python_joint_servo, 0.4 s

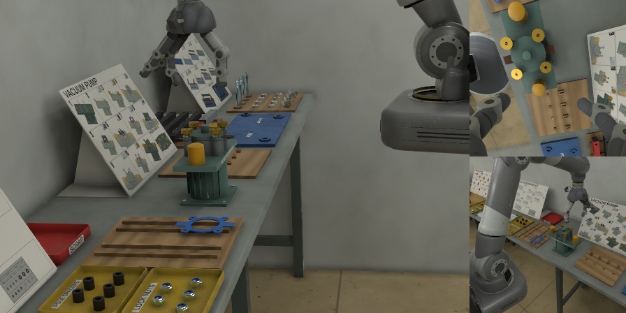R joints -14 22 -4 91 -21 79 -10, 610 104 276, 0 0 -100, 100 -5 0, 99, tips 0 -68 176, 30 125 157, 0 54 178, -30 125 157. Torso joints 724. Base. Camera -161 1557 541, 41 -87 -27, -91 -41 -6
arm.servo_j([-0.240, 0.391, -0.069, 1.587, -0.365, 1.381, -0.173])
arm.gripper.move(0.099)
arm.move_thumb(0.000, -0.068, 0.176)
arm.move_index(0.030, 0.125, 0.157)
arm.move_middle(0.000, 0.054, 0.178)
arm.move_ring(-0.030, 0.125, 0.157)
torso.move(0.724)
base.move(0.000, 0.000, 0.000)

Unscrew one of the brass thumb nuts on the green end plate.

arm.servo_j([-0.380, 0.401, -0.187, 1.601, -0.307, 1.356, 0.594])
arm.gripper.move(0.068)
arm.move_thumb(0.000, -0.053, 0.176)
arm.move_index(0.030, 0.124, 0.157)
arm.move_middle(0.000, 0.035, 0.178)
arm.move_ring(-0.030, 0.124, 0.157)
